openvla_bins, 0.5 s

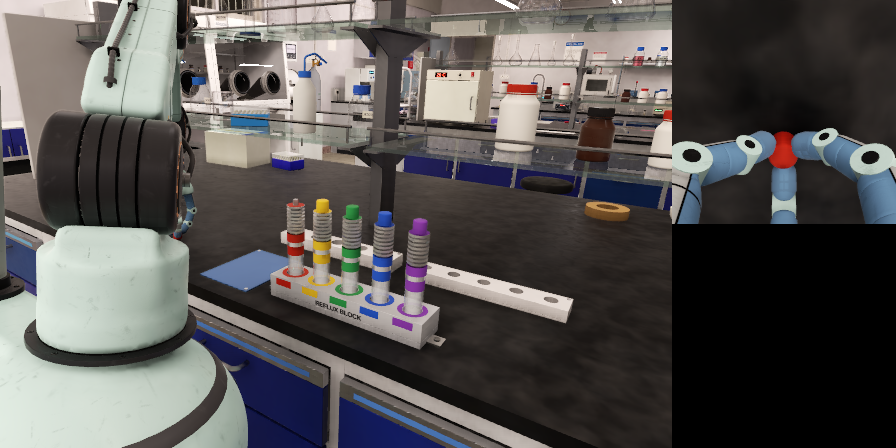R -386 15 1099, -2 95 31, -42 -29 86, 14, tips 0 -15 146, 12 7 145, -13 8 145. Base. Camera 1205, 2 -95 -31

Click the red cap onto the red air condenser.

138 114 115 128 128 128 1 128 128 128 128 128 129 128 128 128 128 128 128
